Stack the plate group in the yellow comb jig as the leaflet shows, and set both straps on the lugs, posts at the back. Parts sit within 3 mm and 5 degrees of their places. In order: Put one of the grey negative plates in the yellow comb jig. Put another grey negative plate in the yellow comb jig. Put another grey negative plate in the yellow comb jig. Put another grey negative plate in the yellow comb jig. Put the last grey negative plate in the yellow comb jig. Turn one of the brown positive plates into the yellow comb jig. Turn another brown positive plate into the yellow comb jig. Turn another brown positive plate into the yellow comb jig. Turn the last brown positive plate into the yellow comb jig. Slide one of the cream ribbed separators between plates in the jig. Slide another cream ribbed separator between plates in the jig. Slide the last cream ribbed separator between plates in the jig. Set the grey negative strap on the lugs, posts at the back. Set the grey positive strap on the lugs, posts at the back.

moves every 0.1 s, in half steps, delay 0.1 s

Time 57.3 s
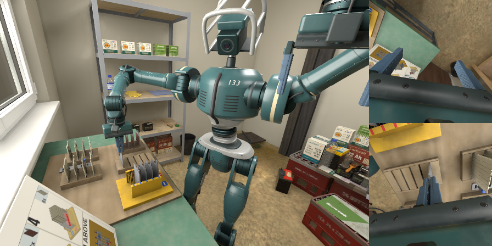C521 R435600413503600503414504449003e427525483 L563518326499600500581500441110e629480359

R515412474e503464481
R537432440e499460439
R556460410499500503500e500460402
R568480391e507466381
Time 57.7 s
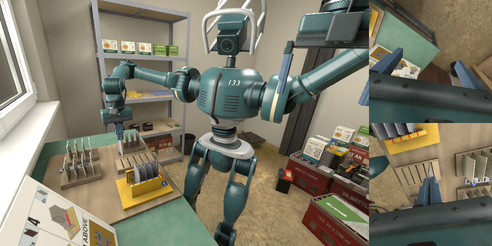C521 R440584404503600503414504449003e427517473 L563518326499600500581500441110e628480359

R571496388497500503500e516476373
R566504392e524486380
R553512413e524496402
R537518440498500501500
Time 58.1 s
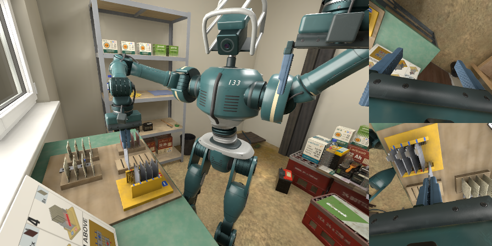C521 R454583381500600502414501449003e431513448 L563518326499600500581500441110e628480359

R520518467
R508510488
hold
hold
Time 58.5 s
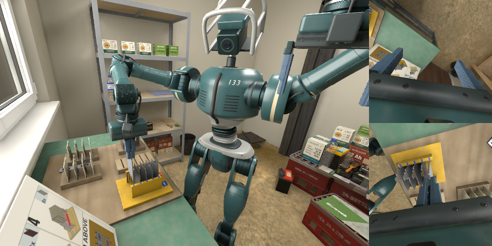C521 R458586375500600502414500449003e433514443 L563518326499600500581500441110e629480359

hold
R498502501
R497508499
R498516501
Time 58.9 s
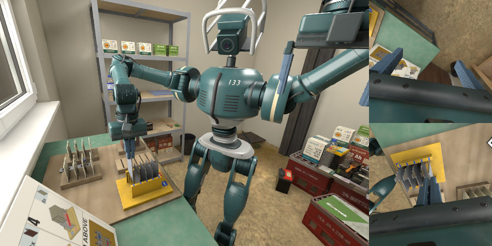C521 R458587375500600502414500449003e433514443 L563518326499600500581500441110e629480358

R500522500
R502532499
R502542499
R500546500
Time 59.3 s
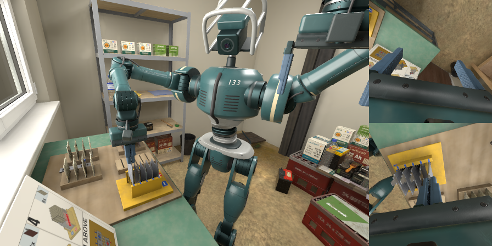C521 R458594375499600502414500449003e432518442 L563518326499600500581501441110e629480358

R500544500
R500536500
R500526500
R500514500
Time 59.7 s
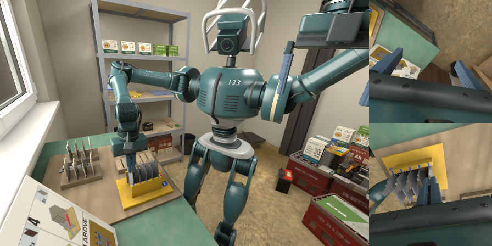C521 R458602375499600502414500449003e432521440 L563518326499600500581500441110e629480358

hold
hold
R501500502500500500513
hold
